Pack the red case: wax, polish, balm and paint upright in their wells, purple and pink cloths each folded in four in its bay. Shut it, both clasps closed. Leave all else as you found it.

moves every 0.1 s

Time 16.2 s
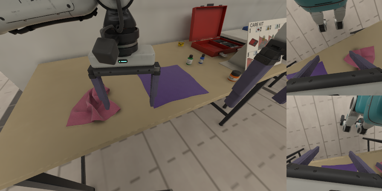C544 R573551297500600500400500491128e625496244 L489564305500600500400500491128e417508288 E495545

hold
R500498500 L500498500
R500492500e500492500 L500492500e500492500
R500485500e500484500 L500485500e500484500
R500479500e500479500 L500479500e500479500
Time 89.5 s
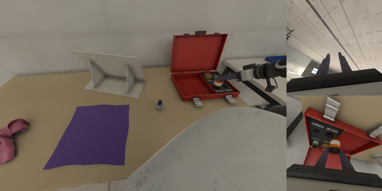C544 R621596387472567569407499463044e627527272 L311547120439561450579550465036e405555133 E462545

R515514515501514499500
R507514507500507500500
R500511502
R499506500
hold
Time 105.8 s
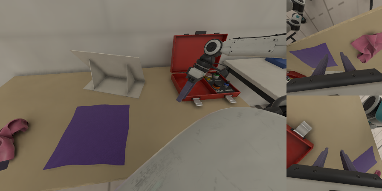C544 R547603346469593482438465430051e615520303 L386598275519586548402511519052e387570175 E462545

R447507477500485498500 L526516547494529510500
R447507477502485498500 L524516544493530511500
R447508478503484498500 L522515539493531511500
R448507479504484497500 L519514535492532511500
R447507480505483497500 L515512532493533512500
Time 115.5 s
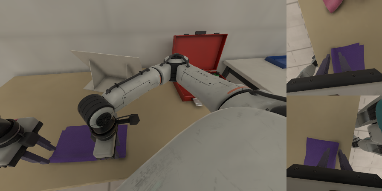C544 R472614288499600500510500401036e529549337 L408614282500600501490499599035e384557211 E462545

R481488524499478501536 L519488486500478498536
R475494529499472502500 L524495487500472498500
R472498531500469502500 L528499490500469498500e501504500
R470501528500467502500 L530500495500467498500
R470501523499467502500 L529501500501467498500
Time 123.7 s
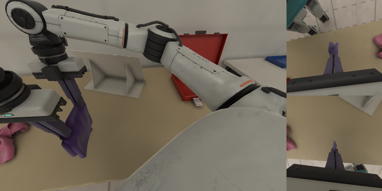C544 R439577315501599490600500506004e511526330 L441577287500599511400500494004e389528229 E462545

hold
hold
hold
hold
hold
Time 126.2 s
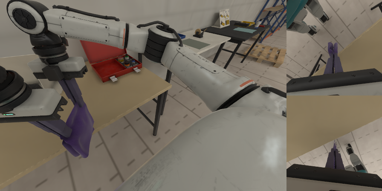C544 R439577316500599490600500506004e511527330 L441576287499599511400500494004e389528229 E462545

B471500469
B482500480
R498501500 L498501500 B493501492
R497501500 L497501500 B504500498
B515500497
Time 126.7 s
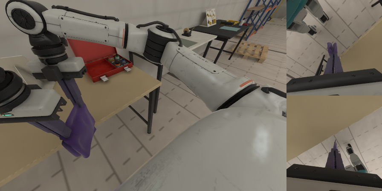C544 R439577315500599490600500506004e512527330 L441577287499599511400500494004e390528229 E462545

B525500494
B535500491
B544499488
B551499486
B557499485
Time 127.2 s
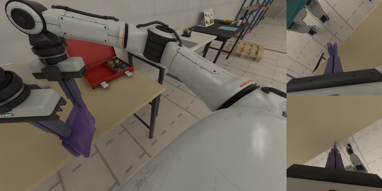C544 R439577315501599490600500506004e513526327 L441577287499599511400500494004e391528226 E462545

B561499484
B564499483
B565499482
B565499483
B562499484
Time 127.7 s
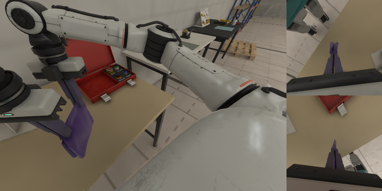C544 R439577315501599490600500506004e513526327 L441577287500599511400500494004e392528225 E462545

B557499485
B551499486
B544500488
B536500491
B526500493
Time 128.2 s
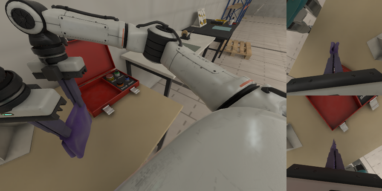C545 R439577315501599489600500506004e512526328 L441577287500599510400500494004e391528227 E462545

B515500496
hold
hold
hold
L500500500
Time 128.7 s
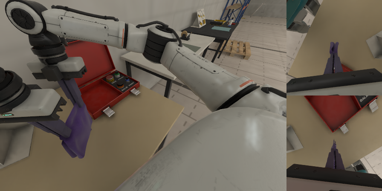C544 R439577315501599490600500506004e511527330 L441577287499599511400500494004e389528229 E462545

hold
hold
hold
hold
hold
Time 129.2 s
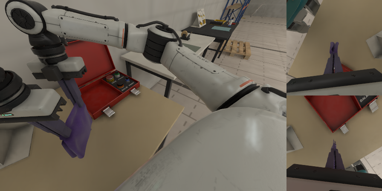C544 R439577315501599490600500506004e511526330 L441577287500599511400500494004e389528229 E462545

hold
hold
hold
hold
hold
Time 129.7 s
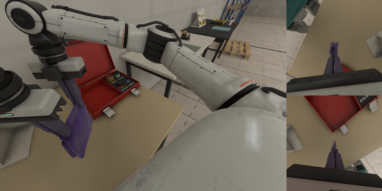C544 R439577315501599490600500506004e511526330 L441577287500599511400500494004e389528229 E462545

E502500
E519500
E547500
E573500
E582500
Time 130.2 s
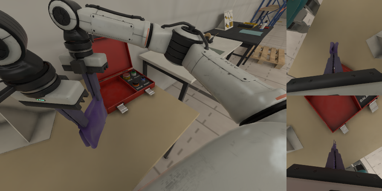C544 R453577324499599490599500490004e527526326 L451577296501599511401500510004e391528247 E471545

E567500
hold
hold
hold
hold
hold
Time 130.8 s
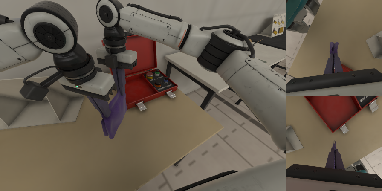C544 R476577332497599490594500467004e549526318 L467577306504599510406500533004e397528271 E485545

hold
hold
R501498508501501501500 L500498508501501501500
R503495517503503503500 L500496518502503503500
R506491530505506506500 L500494533505506506500
R508488542507508508500 L500491545507508508500
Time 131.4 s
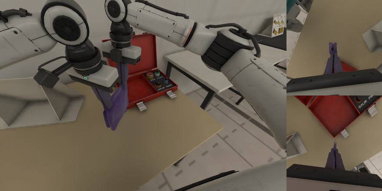C544 R478575340492599495593506463004e552526318 L467575314500599513407495537004e402527274 E485545

R510486548508509510500 L501489553508510510500
R510486550509511511500 L501490556510511511500
R512489551510512511500e520498501 L501491557511512511500
R513491550510513512500e524501500 L502492558512514512500
R515495548511514513500e530507499 L503495559513515513500
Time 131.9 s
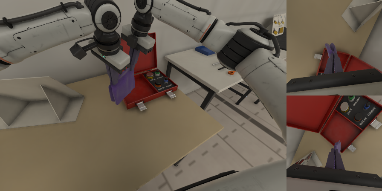C544 R485568370470594518577534446004e563526318 L468570347483593534423466554004e418521281 E485545

R518500546513516514500 L506498558513516514500
R521505542514517515500 L508504555514517516500e527501507
R522511537514517516500 L510509551516518516500e522504506
R521517530514517516500 L510512544516518516500
R518519525515515516500 L509515538515516516500
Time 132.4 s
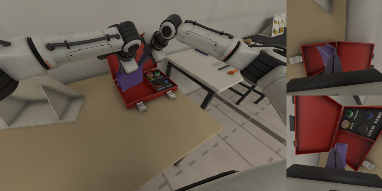C544 R495572389458576549546564439004e584536315 L472573373474576560453436561004e431522285 E485545

R510517522515511514500 L504515532516512514500
R502515521515506512500 L499513528516507512500
R494512522515503510500 L493512524515504509500
R490511522513501508500 L490512523514502507500
R487512522510500505500 L488513522510500505500
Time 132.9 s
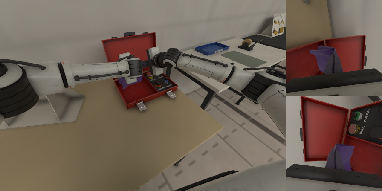C544 R495581402449548572522588457004e591550311 L470581389468548582477412542004e435531286 E485545

R487514522507500503500 L488515522506500504500
R488515522 L488515522e510512501
R489515521 L489515521
R492512516 L492512515
R495507510 L495508509
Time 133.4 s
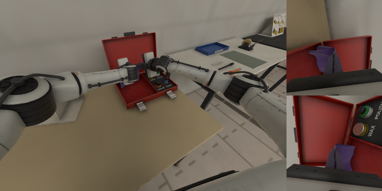C544 R489589413449544574521590461004e581555313 L464589400467544583479410539004e441538287 E485545

R498503504 L498503504501500500500
L500500501
R501500500
L500500500
hold
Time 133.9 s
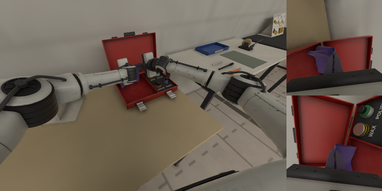C544 R488589414449544574521590461004e579555314 L464589400467544584479410539004e441539287 E485545

hold
hold
hold
hold
hold
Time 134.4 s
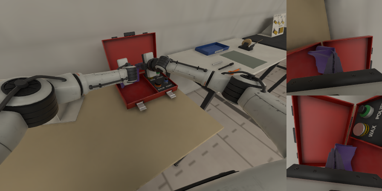C544 R488589414449544574521590461004e579555314 L464589400467544584479410539004e441539287 E485545

hold
hold
hold
hold
hold
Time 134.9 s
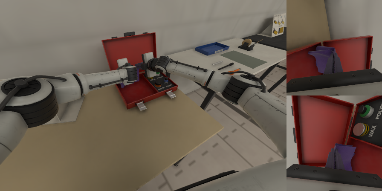C544 R488589414449544574521590461004e579555314 L464589400467544584479410539004e441539287 E485545

hold
R502502496 L502502496
R505505491 L505505491
R509509485 L508509485
R511512479 L511513479
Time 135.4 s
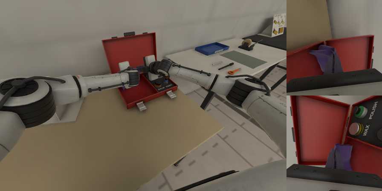C544 R491592409449544574521590461004e583557312 L466592395467543584479410538004e440540287 E485545

R513515476 L513516476
R513517476499500499500 L513517475498500500500
R511518479495500498500 L511517479495500498500e498501500
R509517482492500496500 L509516483492499496500e498498499
R507515486489500494500 L507515487489499494500e497497499
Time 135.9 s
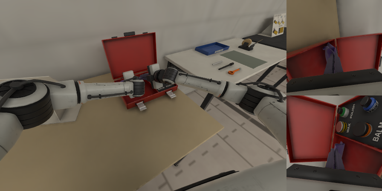C544 R498601397451552570525585454004e592560307 L473601384469552580475415546004e438541287 E485545

R506514489486500493500 L505515489486500492500
R505516490485499492500e493481509 L505515490485500492500
R506517489485499492500 L506517489485500492500
R507519487485500492500 L508520487485500492500
R507522486485500492500 L507521486485500492500
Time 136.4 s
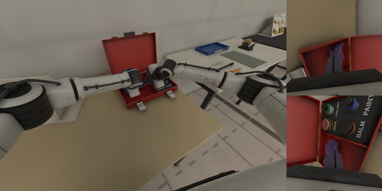C544 R501611390460576551536564433004e589553311 L476611377479576561464436568004e436542286 E485545

R507522487486500492500 L508522486486500493500
R507521487487500493500 L507520487488500493500
R505515490491500495500 L506516490491500495500
R503509494494500496500 L503510494494500497500
R502504497 L502504497497501498500
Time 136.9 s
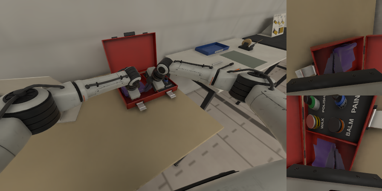C544 R504619385469588536542547422004e583552313 L479619372487588546458453578004e438546286 E485545

R501501499
hold
hold
hold
R500500500500500500532 L500500500500499500532
hold
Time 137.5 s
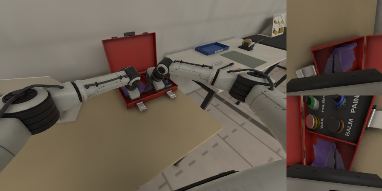C544 R504619385469588536542547422004e583552313 L479619372487588546458453578004e438546286 E485545

hold
hold
hold
hold
R500499500
R501495499 L500495498
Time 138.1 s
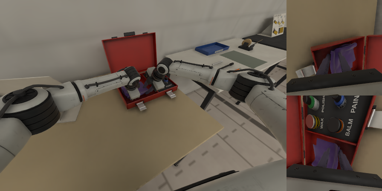C544 R504619385469588536542547422036e583552313 L479619372487588546458453578036e438546286 E485545

R503489496 L502489495
R505480492 L504480492
R506472488 L506472489e493481501
R507468485499501500500 L506467485
R506468481 L504468482500501500500
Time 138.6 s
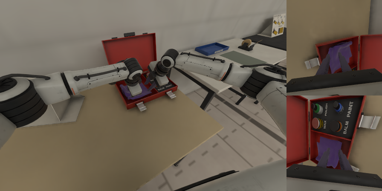C544 R507606379469588536541547422036e589548312 L482606365488588547458453578036e434539286 E485545

R503474473497503499500 L496474478500502499500
R500481466495506498500 L487481474500502498500
R494489458494509498500e501489501 L481490469
R491495451493511497500 L479498467500499500500e466494489
R491497448492512497500 L484501474499498501500e481492493
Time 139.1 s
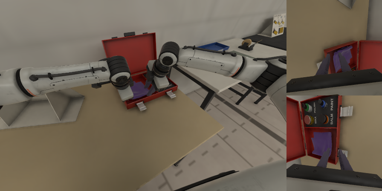C544 R505598356477592532530538412036e592541311 L474598350490587548458452577036e416533282 E485545

R490497448491512497500 L491502483498498502500e493495497
R491499450491511497500 L496502491
R491498456493510497500
R493499466494508498500
R495499479496505499500
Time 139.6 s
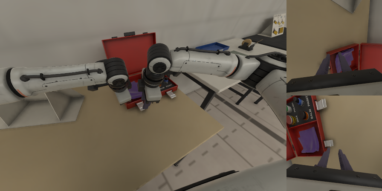C544 R501596335487596525515526405036e585539315 L472598346488588546458453578036e414531281 E485545

R498500490
hold
R500500500499500500500
hold
hold
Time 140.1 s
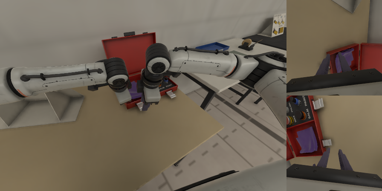C544 R501596332487597523513524404036e584539315 L472598346488588546458453578036e414532281 E485545

B499500503
B497500509
B495500516
B494500522
R499500500 B492500529
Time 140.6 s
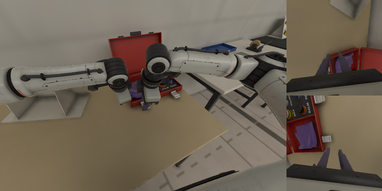C544 R500596332487597523513524404036e585539314 L472598346488588546458453578036e415532283 E485545

L499500500 B490500535
L499500499 B489499540
B488499545
R500500500 B486499551
L499500500 B484499556
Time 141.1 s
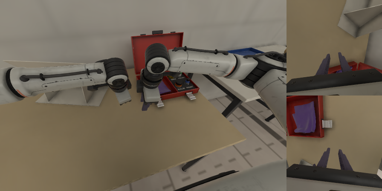C544 R500596332487597522513524404036e583539315 L472599346488588546458453578036e414532281 E485545

B483499561
B482499565
B481499569
B480499572
B480499575
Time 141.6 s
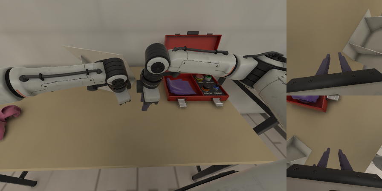C544 R500596332487597522513524404036e586539314 L472598346488588546458453578036e415532285 E485545

B479498578
R499500500 B478498580
B478498581
B477499582
B477499582
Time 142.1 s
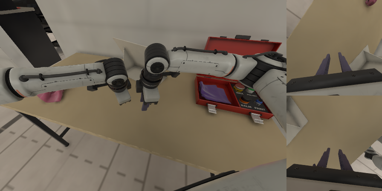C544 R500596332487597522513524404036e586539314 L472599346488588546458453578036e416532285 E485545

B477498582
B478498582
L500500500 B478498581
B478498580
B479498578
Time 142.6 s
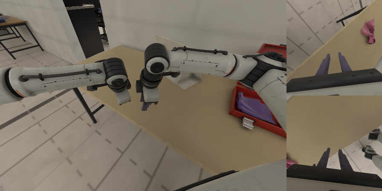C544 R500596332488597522513524404036e586539314 L472598346488588546458453578036e415532285 E485545

B480499575
B480499572
B481499568
B482499564
R501500500 L501500500 B483499560
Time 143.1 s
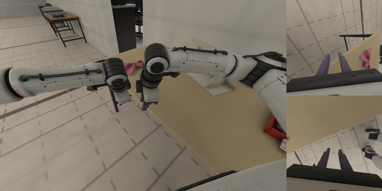C544 R500596332488597522513524404036e585539314 L472598346488588546458453578036e415532284 E485545

B485499556
B486499551
B488500545
R501500500 B489500540
B491500534
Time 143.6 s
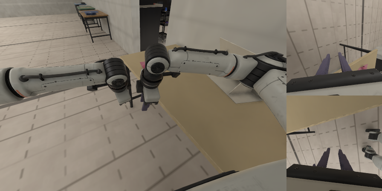C544 R500596332488597523513524404036e585539314 L472598346488588546458453578036e414532283 E485545

L501500501 B492500528
B494500522
B496500515
R501500501 L501500500 B498500509
hold
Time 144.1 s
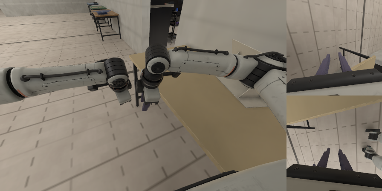C544 R500596332487597523513524404036e584539315 L472598346488588546458453578036e414532281 E485545

B505500500
B512500499
B520500500
B528500500
B535500500
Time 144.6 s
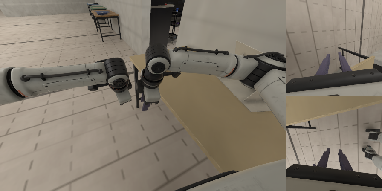C544 R500596332487597523513524404036e584539313 L472598347487588546458453578036e415532279 E485545

B541500500
B547500500
B553500499
B558500499
B561500500
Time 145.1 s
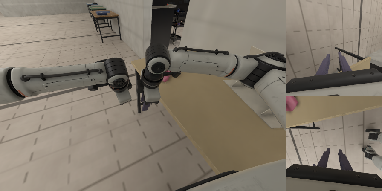C544 R500596332487597523513524404036e585539312 L472598346488588546458453578036e415532278 E485545

B564500500
B567500500
B569500500
B569500500
B569500499
